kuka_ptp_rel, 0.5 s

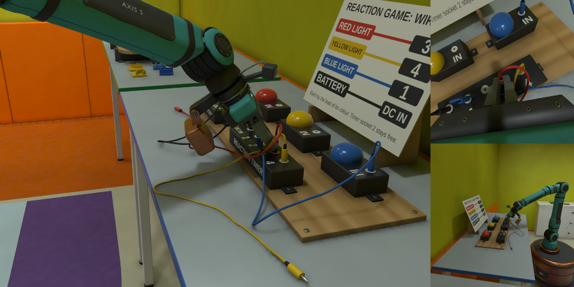R joints -15 -8 122 -36 42 -117, 643 67 73, 54 -26 -80, -44 -90 0, 10. Camera 174 -626 418, 41 83 -39, 90 -44 1

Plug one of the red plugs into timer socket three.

PTP_REL {A1 0.10, A2 0.03, A3 -0.14, A4 0.17, A5 0.01, A6 -0.24}
GRIP(26.0)
